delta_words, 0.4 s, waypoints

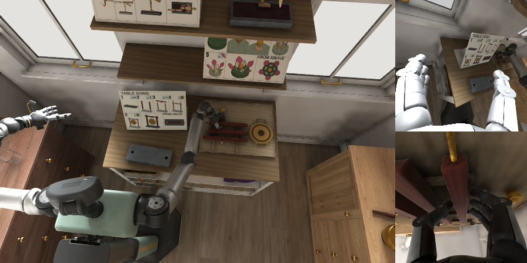R 157 1437 680, 49 87 -4, 9 -1 100, 33, tips 0 -26 145, 23 24 147, 0 24 147, -23 24 147. L -738 1092 575, 57 58 59, 82 -42 -39, 126, tips 0 76 145, 23 -74 147, 0 -74 147, -23 -74 147. Base. Camera 1479, 0 92 39, 100 0 0

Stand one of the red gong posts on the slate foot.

R right 3 down 4 tipaway 0 close 2t500502500i500500501m500498500r500498500 L right 0i500500500m500500500r500500500 B500500500
